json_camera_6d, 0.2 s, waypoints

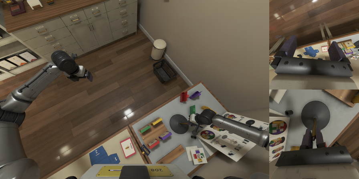R 427 257 732, -9 52 85, -91 -40 15, 13. L -326 -69 605, 0 35 94, 100 0 0, 94. Base. Camera 985, 0 -35 -94
{"right": {"position": [0.427, 0.257, 0.732], "rotation": [-0.415, 0.754, -0.508, -0.906, -0.395, 0.153], "gripper": 0.013}, "left": {"position": [-0.326, -0.069, 0.605], "rotation": [-0.003, -0.936, 0.352, 1.000, -0.003, 0.001], "gripper": 0.094}, "base": [0.000, 0.000, 0.000]}

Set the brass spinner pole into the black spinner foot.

{"right": {"position": [0.427, 0.258, 0.735], "rotation": [-0.417, 0.755, -0.506, -0.906, -0.393, 0.160], "gripper": 0.028}, "left": {"position": [-0.326, -0.070, 0.605], "rotation": [-0.003, -0.936, 0.352, 1.000, -0.002, 0.001], "gripper": 0.094}, "base": [0.000, 0.000, 0.000]}
